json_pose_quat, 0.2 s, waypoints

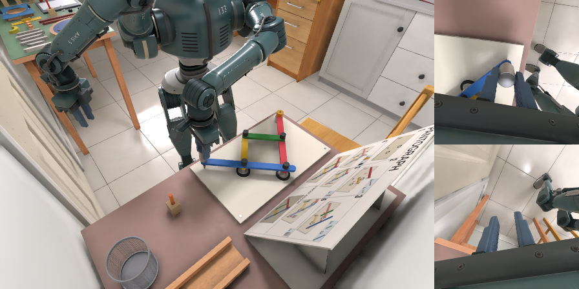R 210 -458 118, 1 0 -100, -82 57 -1, 26. L 462 -158 84, 0 0 -100, -99 -15 0, 26. Base. Camera 901 -306 634, -61 27 -75, 41 91 0
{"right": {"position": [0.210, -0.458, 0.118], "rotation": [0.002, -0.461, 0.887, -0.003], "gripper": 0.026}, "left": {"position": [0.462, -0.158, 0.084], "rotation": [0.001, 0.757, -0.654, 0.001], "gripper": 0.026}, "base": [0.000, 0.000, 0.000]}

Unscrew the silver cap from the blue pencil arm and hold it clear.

{"left": {"rotation": [0.001, 0.756, -0.655, 0.001], "gripper": 0.036}}
